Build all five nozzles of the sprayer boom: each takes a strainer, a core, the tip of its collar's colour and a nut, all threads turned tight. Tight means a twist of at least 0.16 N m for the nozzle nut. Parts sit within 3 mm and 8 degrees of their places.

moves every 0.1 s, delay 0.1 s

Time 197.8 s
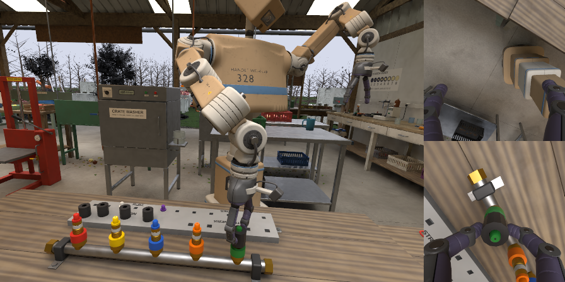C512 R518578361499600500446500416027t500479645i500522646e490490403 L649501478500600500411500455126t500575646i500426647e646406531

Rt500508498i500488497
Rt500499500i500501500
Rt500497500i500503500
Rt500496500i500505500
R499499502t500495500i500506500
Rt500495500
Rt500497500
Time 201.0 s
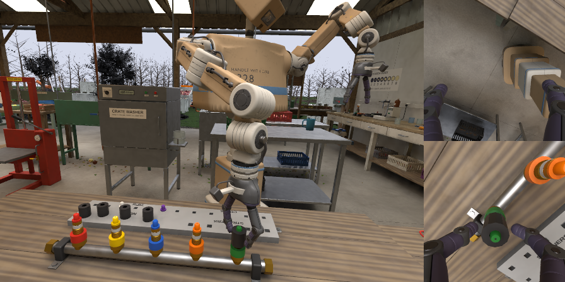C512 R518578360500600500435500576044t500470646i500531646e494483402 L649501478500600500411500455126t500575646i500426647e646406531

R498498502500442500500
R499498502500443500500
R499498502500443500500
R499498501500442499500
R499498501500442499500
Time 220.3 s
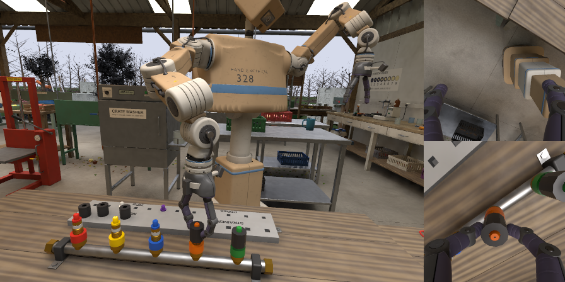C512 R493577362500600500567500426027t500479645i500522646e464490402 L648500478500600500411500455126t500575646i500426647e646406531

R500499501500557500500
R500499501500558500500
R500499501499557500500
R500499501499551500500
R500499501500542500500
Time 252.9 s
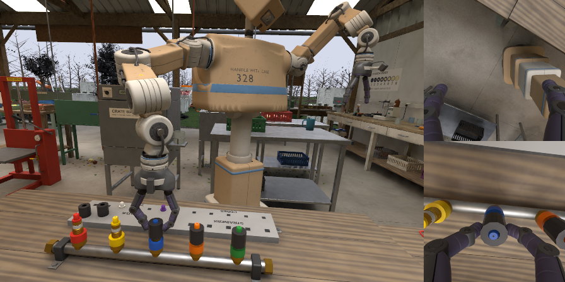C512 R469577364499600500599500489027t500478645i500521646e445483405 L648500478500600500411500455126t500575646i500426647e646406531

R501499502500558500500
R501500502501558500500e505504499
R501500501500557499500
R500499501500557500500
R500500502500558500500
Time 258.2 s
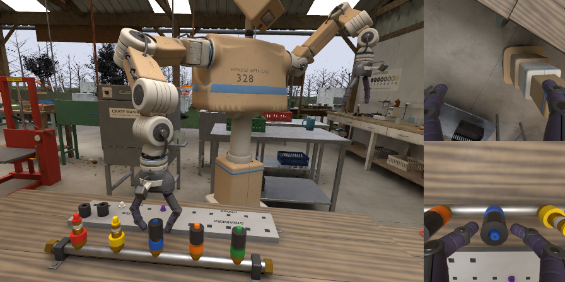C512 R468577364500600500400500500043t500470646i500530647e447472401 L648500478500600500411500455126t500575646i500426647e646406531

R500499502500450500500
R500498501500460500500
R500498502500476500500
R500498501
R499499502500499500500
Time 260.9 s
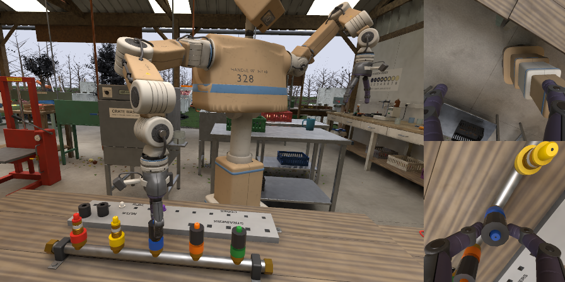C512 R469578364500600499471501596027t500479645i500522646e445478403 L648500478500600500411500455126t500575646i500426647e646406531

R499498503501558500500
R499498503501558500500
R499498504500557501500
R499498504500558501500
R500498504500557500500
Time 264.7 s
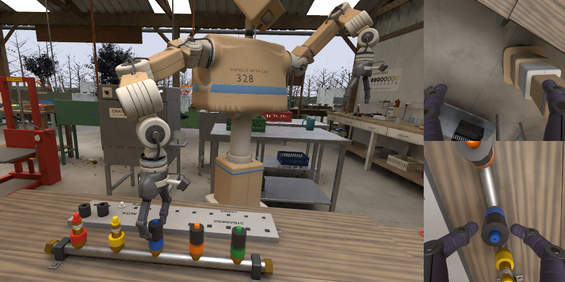C512 R468578364500600500480500402044t500469646i500530646e445490407 L648500478500600500411500455126t500575646i500426647e646406531

R500498501500443500500e501491497
R500499502500442500500
R500498502500442500500
R500498501500442499500
R499498501500443500500
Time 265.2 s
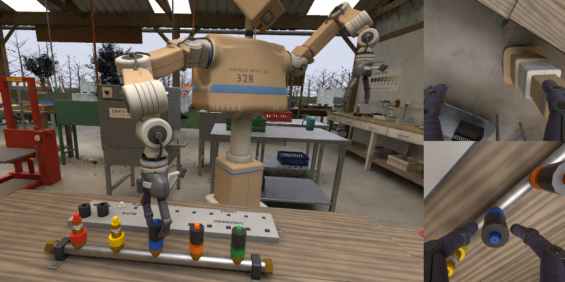C512 R468578364500600500575500433044t500469646i500530646e445486406 L648500478500600500411500455126t500575646i500426647e646406531

R500498501500442500500
R500499502500443500500
R500498502500441500500
R500498502500441500500
R500498502500441500500
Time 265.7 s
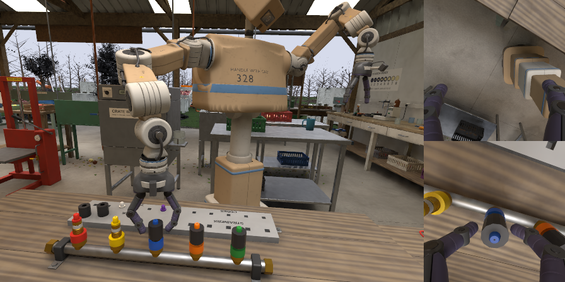C512 R468578364500600500595500530044t500469646i500530646e445483405 L648500478500600500411500455126t500575646i500426647e646406531

R501498501500443500500e504492497
R500498501500443500500
R501498501500443500500
R500499502500443500500
R500499502499442500500
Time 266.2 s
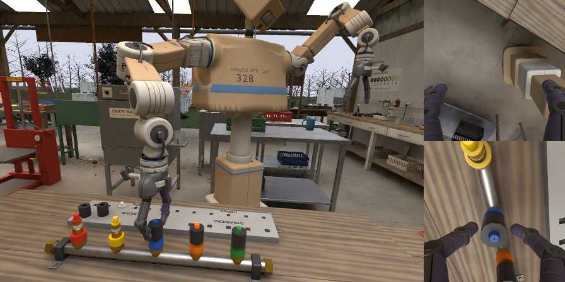C512 R468578364500600501522500598044t500469646i500530646e446479403 L648500478500600500411500455126t500575646i500426647e646406531

R500498502500442500500
R500498501500443500500
R500498501500442499500e505491496
R500498502500443500500
R500498501500443500500
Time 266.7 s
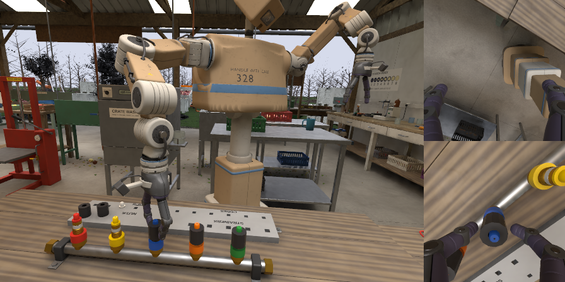C512 R468578364500600500420500560044t500469646i500530646e447474402 L648500478500600500411500455126t500575646i500426647e646406531

R499499501500442500500
R500498501500443500500
R500498502500442500500
R500498502500446499500
R500498502500454499500
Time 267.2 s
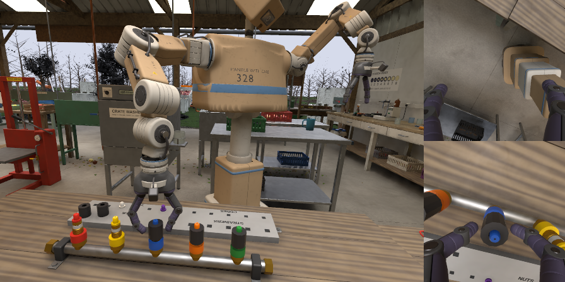C512 R468578364500600500405500470044t500469646i500530646e449472401 L648500478500600500411500455126t500575646i500426647e646406531

R500498501499468500500
R500499501500484500500
R500499501500496500500
hold
Rt500505500i500496500
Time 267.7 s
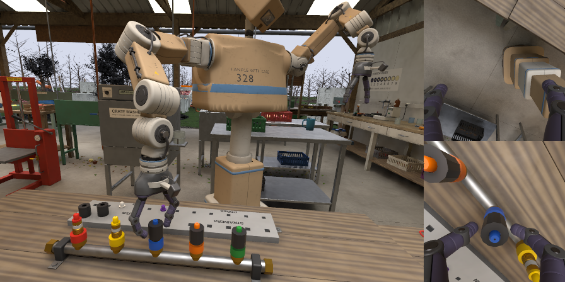C512 R468578364500600500429500429044t500469646i500530646e449470400 L648500478500600500411500455126t500575646i500426647e646406531

hold
Rt500505500i500496500
Rt500505500i500496500
Rt500505500i500496500
Rt500499500i500496501
Rt500505498i500493498
Rt500518493i500476491
Rt500529487i500463481
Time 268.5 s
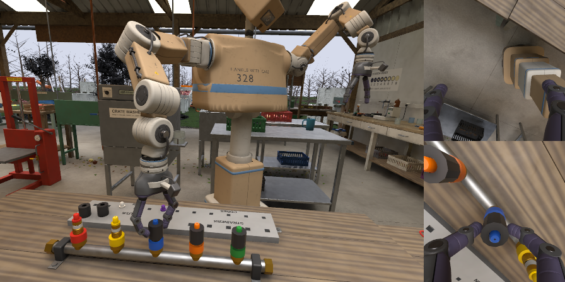C512 R468578364500600500429500430031t500476646i500524647e449470400 L648500478500600500411500455126t500575646i500426647e646406531

Rt500531485i500459477
R500498502500508500500
R499498501500523500500i500459477
R499498501500539500500
R499498501500550500500
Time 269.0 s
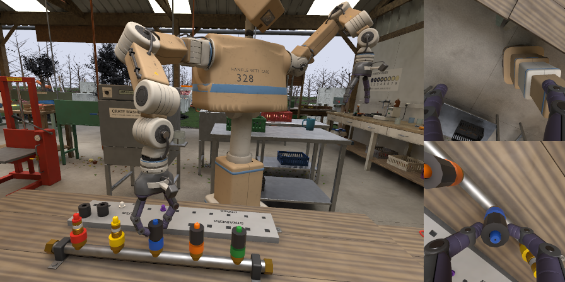C512 R469578364500600500420500440027t500479645i500522646e449471401 L648500478500600500411500455126t500575646i500426647e646406531

R499498501500556500500
R499498502500558500500
R499498502500558500500
R499498502500558500500
R499498502500557501500e502506500
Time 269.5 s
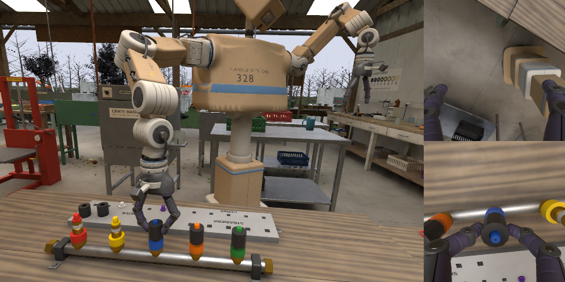C512 R469578364500600500406500533027t500479645i500522646e447475402 L648500478500600500411500455126t500575646i500426647e646406531

R499498502500558501500
R499498502500558500500
R499498502500559500500
R499498503500558500500
R499498503500558500500
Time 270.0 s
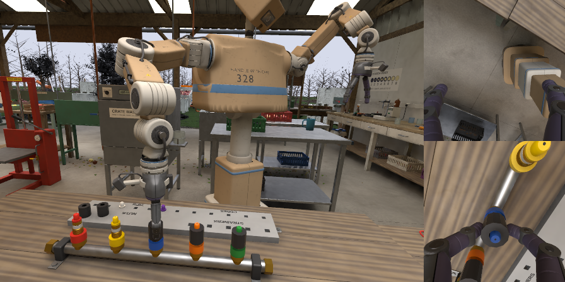C512 R469579364500600500480500598027t500479645i500522646e446478403 L648500478500600500411500455126t500575646i500426647e646406531

R499498503500559500500
R500498503500558500500
R500498503500558500500
R500498503501558500500
R500498503501558500500e505504500
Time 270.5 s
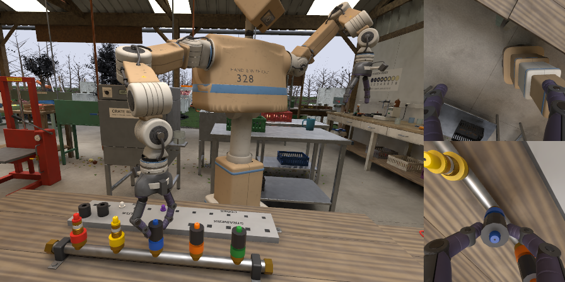C512 R468579364500600500575500566027t500479645i500522646e445482405 L648500478500600500411500455126t500575646i500426647e646406531

R500498503500557500500
R500498503500557500500
R501498503500557500500
R501498502500558500500
R501498502500559500500
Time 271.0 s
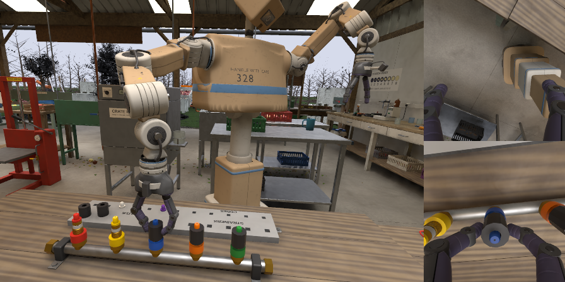C512 R468579364500600500595500469027t500479645i500522646e445485406 L648500478500600500411500455126t500575646i500426647e646406531

R501498502500558500500
R501498502500558500500
R501498502500558500500
R500498502500557500500
R500498502500559500500
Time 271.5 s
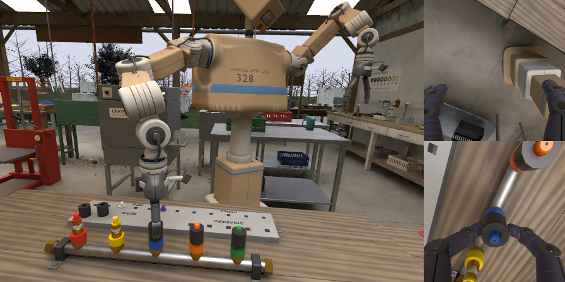C512 R468579364500600500510500400027t500479645i500522646e445490407 L648500478500600500411500455126t500575646i500426647e646406531

R500498502500557500500e502503500
R500498501500555500500
R500498501500547500500
R500498501500533500500
R500498501500517500500
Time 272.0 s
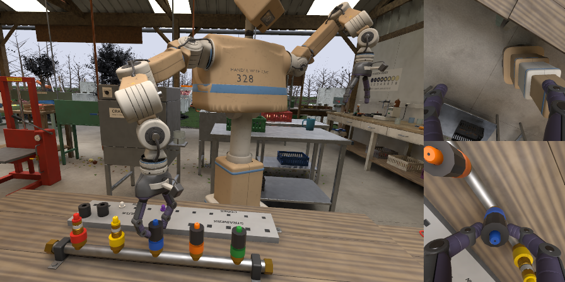C512 R468579364500600500432501427027t500479645i500522646e446491408 L648500478500600500411500455126t500575646i500426647e646406531

hold
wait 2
Rt500516494i500477491
Rt500500499i500499500
Rt500498500i500502500
Rt500496500i500504500
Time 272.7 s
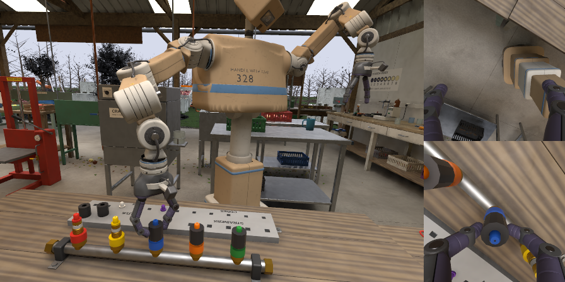C512 R468579364500600500422501437029t500477645i500523646e446492408 L648500478500600500411500455126t500575646i500426647e646406531

Rt500495500i500505500
Rt500494500i500505500
Rt500496501
hold
hold
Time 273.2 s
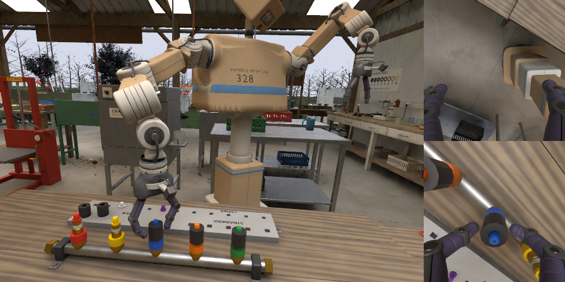C512 R468579364500600500421501438044t500469646i500530646e446492408 L648500478500600500411500455126t500575646i500426647e646406531

Ri500500501
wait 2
R493494507499487500500
R485490513499472500500
R475491521500458500500
R468494526500449500500
R465497528500445500500
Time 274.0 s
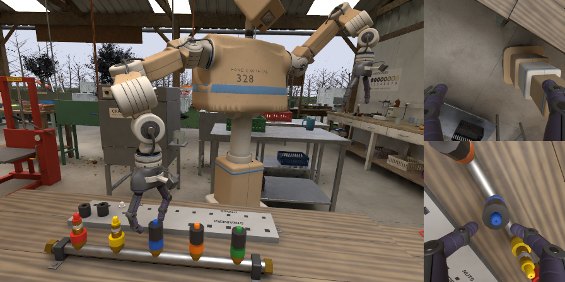C512 R463577368500600500448500414044t500469646i500530647e437489412 L648500478500600500411500455126t500575646i500426647e646406531

R465499528500444499500
R465501529500443499500
R465502528500443500500
R465503528500443500500
R466503528500444500500
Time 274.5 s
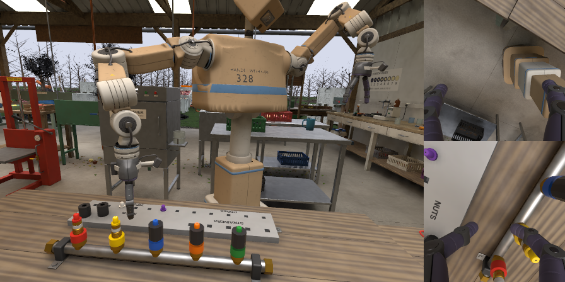C512 R443577384501600500554499416044t500469646i500530647e418478424 L648500478500600500411500455126t500575646i500426647e646406531

R465504529500443500500
R465504529500442500500
R466505528500442499500
R466507528500442500500
R467508527500444500500
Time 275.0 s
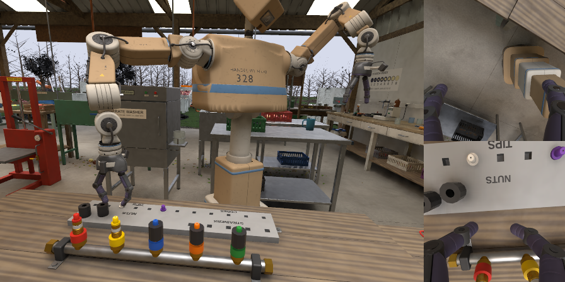C512 R427580398501600501600499493044t500469646i500530647e412468431 L648500478500600500411500455126t500575646i500426647e646406531

R468509527500446500500
R474510521499455500500
R482510515499465500500
R491506508500480500500
hold
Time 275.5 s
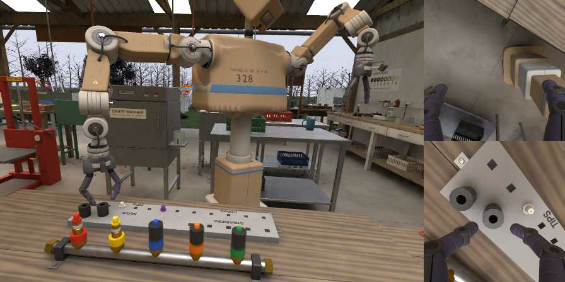C512 R412586410500600501568499574044t500469646i500530647e410465433 L648500478500600500411500455126t500575646i500426647e646406531

hold
hold
R501501501499500500500
R501504500
R501507500
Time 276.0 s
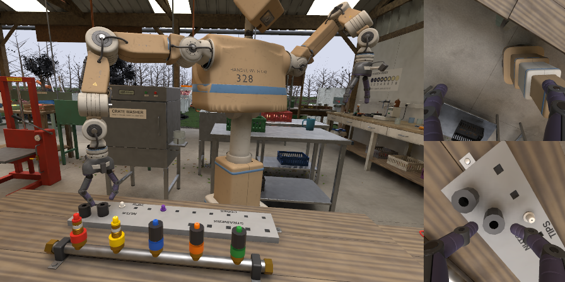C512 R412587409500600501566499575044t500469646i500530647e410466433 L648500478500600500411500455126t500575646i500426647e646406531

R501509501
R500509501
R500509501
R500507501
R501504502t500505500i500494500
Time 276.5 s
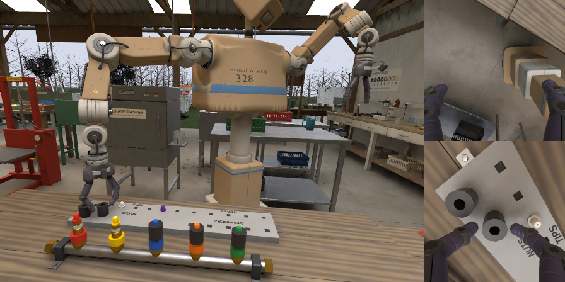C512 R412592409501600501566499575044t500469646i500530647e411471433 L648500478500600500411500455126t500575646i500426647e646406531

R500501502
R500499501t500505500i500494500
Rt500505500i500494500
Rt500505500i500494500
Rt500502499i500497499
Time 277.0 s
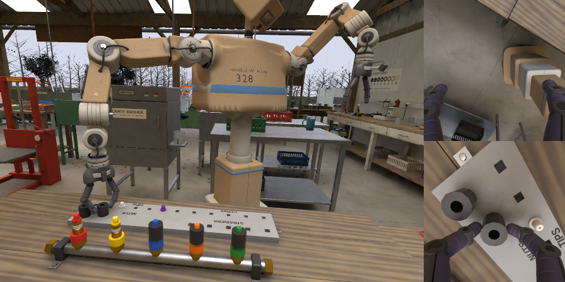C512 R412594409500600501566499575032t500475646i500524647e411472433 L648500478500600500411500455126t500575646i500426647e646406531

Rt500505498i500492497
Rt500508497i500487495
R501498501500499500500t500509497i500486495
R502492500500494500500t500510497
R504486497500487500500
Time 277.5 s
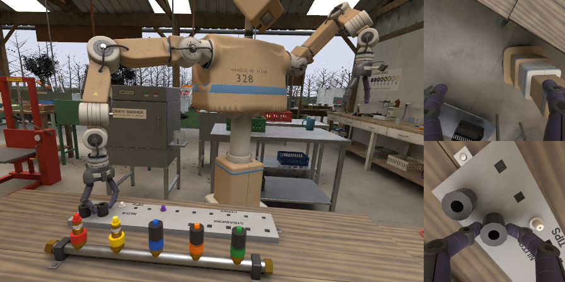C512 R412593409500600501565499576029t500476646i500522646e411472433 L648500478500600500411500455126t500575646i500426647e646406531

R509478490500472500500
R515473482500457500500
R520471475499447500500
R523472472500443500500
R523473470500442500500
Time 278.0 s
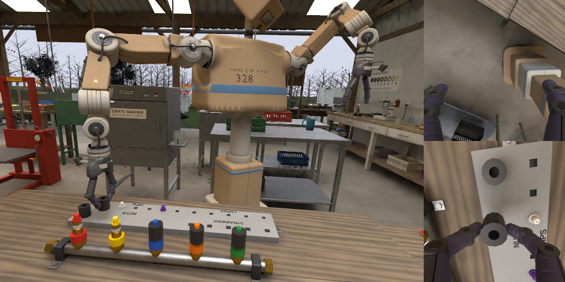C512 R418582400500600500503500600029t500476646i500522646e411467432 L648500478500600500411500455126t500575646i500426647e646406530

R524474470500442500500
R525475469500442500500
R525476469500442500500
R526478469500442500500e517514480
R526480468500442500500
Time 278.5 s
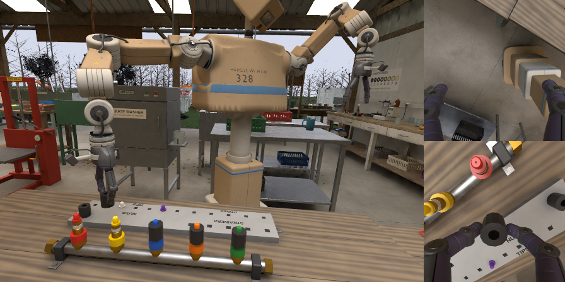C512 R429570385500600500420500561029t500476646i500522646e414471427 L648500478500600500411500455126t500575646i500426647e646406531

R527481466500442500500
R526485469500445500500e529504472
R519492479499461500500e521489478
R510498489499479501500e515480483
R505501495499487500500e511478488
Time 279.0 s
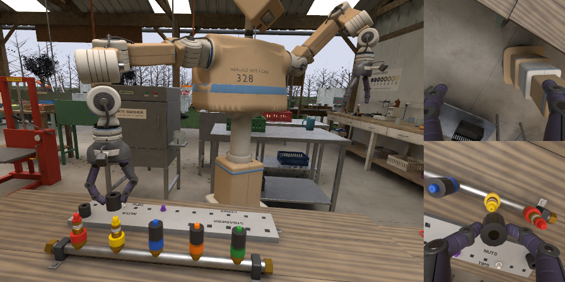C512 R442563368500600500404500472029t500476646i500522646e426473415 L648500478500600500411500455126t500575646i500426647e646406531

R503501497499489500500e511479488
R502501497500489500500e514480488
R501500498500492501500
R500499500
hold
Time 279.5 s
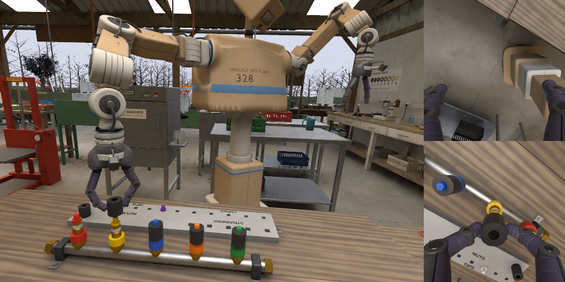C512 R444564365500600500412500453029t500476646i500522646e431463409 L648500478500600500411500455126t500575646i500426647e646406531

hold
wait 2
R500498502
hold
hold
R500502502
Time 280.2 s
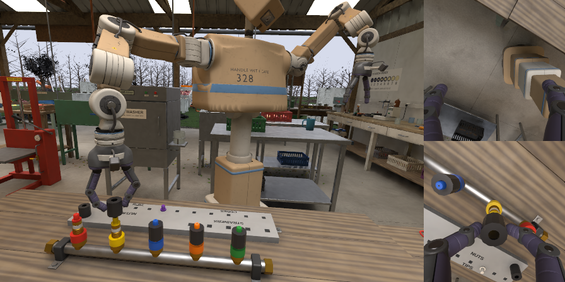C512 R443564365499600500412499453029t500476646i500522646e431463409 L648500478500600500411500455126t500575646i500426647e646406531

R500506502
R500508502
R500508501
R500509501
R501509501
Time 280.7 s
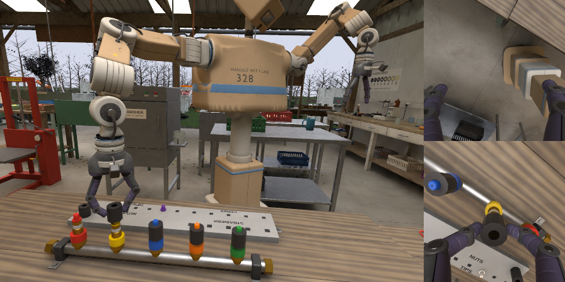C512 R443569365499600500412499453029t500476646i500522646e432465409 L648500478500600500411500455126t500575646i500426647e646406531

R501509502
R501509502
R500509502
R500508501
R500507501
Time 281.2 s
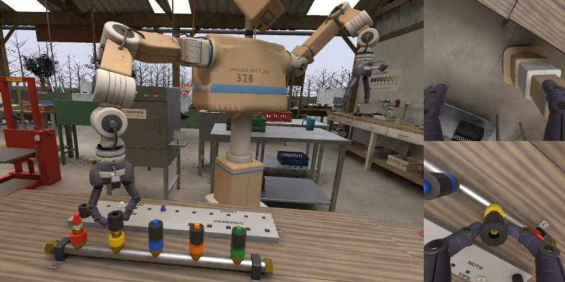C512 R443575366499600500412499453029t500476646i500522646e435469407 L648500478500600500411500455126t500575646i500426647e646406531

R500504501
R500501502
hold
hold
R500499502500515500500t500517494i500476491
R500499502500532500500t500527488i500463481
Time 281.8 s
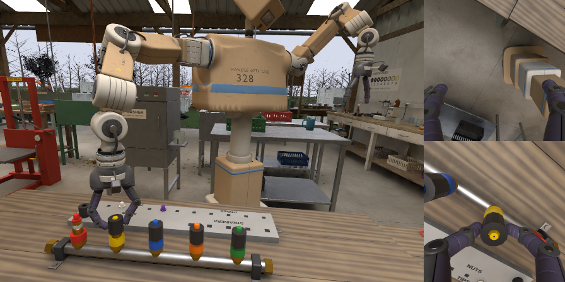C512 R443576365500600500412499453029t500477646i500522646e435470407 L648500478500600500411500455126t500575646i500426647e646406531

R499499502500546500500t500530485i500458476
R499499502500553500500t500530485i500458476
R499499503500556500500i500458476
R499499503500557500500
R499499503500558500500
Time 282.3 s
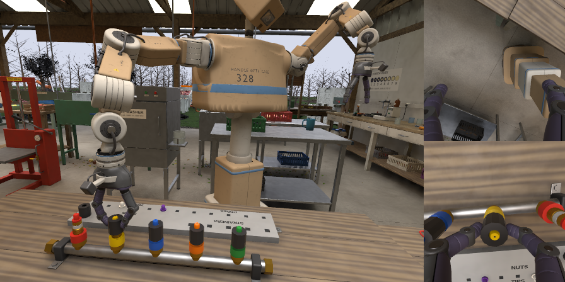C512 R443577365500600500405500530027t500478645i500521646e434473408 L648500478500600500411500455126t500575646i500426647e646406531

R499499503500558500500
R499499503500559500500
R499499504500558500500e500504500
R500499504500558500500e500503500
R500499504500557500500e501504499
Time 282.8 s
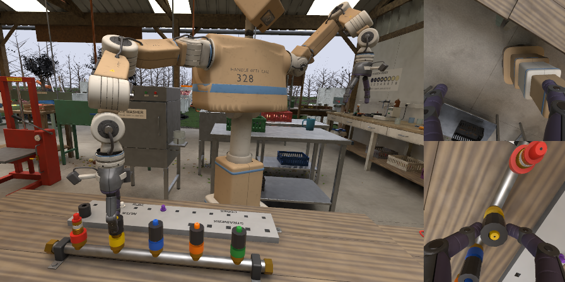C512 R443577365500600500478500598027t500478645i500521646e433475409 L648500478500600500411500455126t500575646i500426647e646406531

R500499504500559500500
R500499504500559500500
R500499504501559500500
R501499503501558500500
R501499503501557500500
